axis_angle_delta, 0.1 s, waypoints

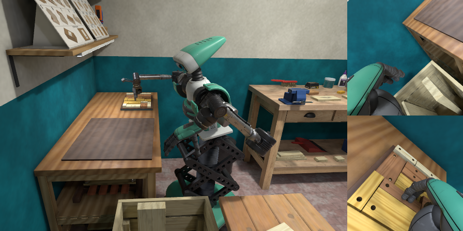R 395 -633 60, 1 1 -100, -13 -99 -1, 64, tips 15 8 125, 23 85 126, 7 88 125, -10 39 64, -22 39 59. L 294 494 200, 1 0 -100, -95 31 -2, 96, tips 15 12 123, 21 -106 124, 4 -106 125, -13 -107 122, -28 -104 102. Base. Camera 506 1199 649, -22 -90 -38, -97 23 3

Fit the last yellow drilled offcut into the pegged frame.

right position: 0.0 0.0 0.0; rotation: -0.98 -0.20 0.06 0.4; gripper: 6.4; thumb: 0.0 0.0 0.0; index: 0.0 0.0 0.0; middle: 0.0 -0.2 0.1; ring: 0.0 0.1 0.2; little: 0.0 0.0 0.0
left position: 0.1 -0.1 0.0; rotation: 0.42 0.42 0.80 0.7
base: 0.0 0.0 0.0
